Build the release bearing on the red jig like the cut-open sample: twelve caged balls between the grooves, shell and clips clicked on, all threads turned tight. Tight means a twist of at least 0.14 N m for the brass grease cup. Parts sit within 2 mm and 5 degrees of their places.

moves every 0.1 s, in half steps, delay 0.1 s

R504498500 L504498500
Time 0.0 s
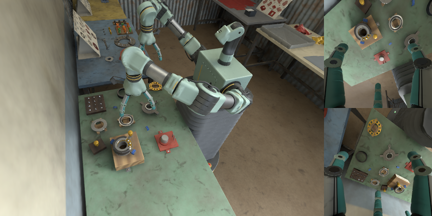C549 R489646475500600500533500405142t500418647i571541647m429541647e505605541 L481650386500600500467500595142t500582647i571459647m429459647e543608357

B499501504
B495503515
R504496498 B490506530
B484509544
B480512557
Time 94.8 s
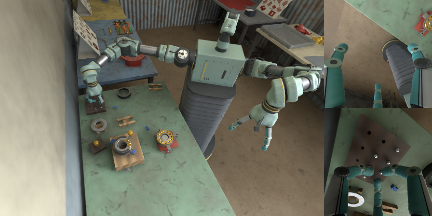C549 R408723453501600500595499532021t500481632i516509632m484509632e454650506 L604650354500600500401500516142t500582647i571459647m429459647e660608395

R472534524
R491526511
hold
hold
hold
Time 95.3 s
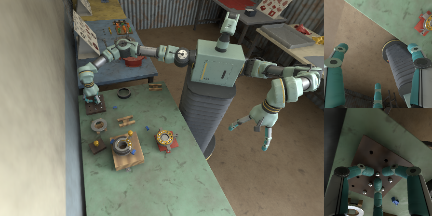C549 R402728457500600500594499533021t500481632i516509632m484509632e453652504 L604650354500600500401500516142t500582647i571459647m429459647e660608395

hold
Rt500504500i497498500m503498500
Rt500505500i496498500m504498500
Rm504498500
Rt500504500i496498500m504498500
Rt500504500i496498500m504498500
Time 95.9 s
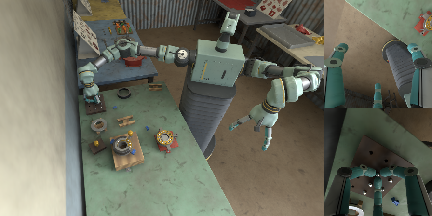C549 R402728457500600500594500533013t500486632i513507632m488507632e453652504 L604650354500600500401500516142t500582647i571459647m429459647e660608395

Ri496498500m504498500
Rt500499500i496498500m501500500
Ri498499500m499500499
Rt500502499i498499498m503498498
Rt500505498i496498496m506496496
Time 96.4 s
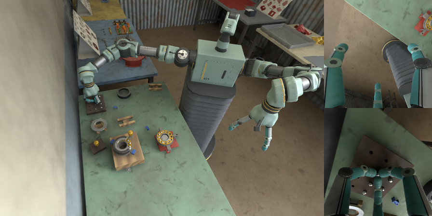C549 R403728457500600500594500533008t500487632i509505633m489506633e453652504 L604650354500600500401500516142t500582647i571459647m429459647e660608395

R504494502t500503499i498499498m504498498
R504480500i497498498m505497498
R510464497t500503498i496498497m505497496
R531456482498498500500
R556458466498496500500m505497496
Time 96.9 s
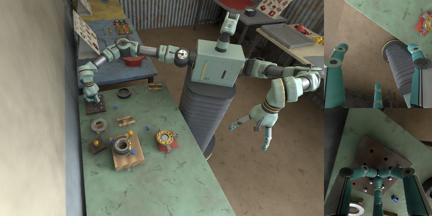C549 R403726457500600500594500533006t500488632i509505632m490506633e453652504 L604650354500600500401500516142t500582647i571459647m429459647e660608395

R586468444500494500500
R606476431500492500500
R621482420500492500500
R627486417500492500500
R629486415500492500500
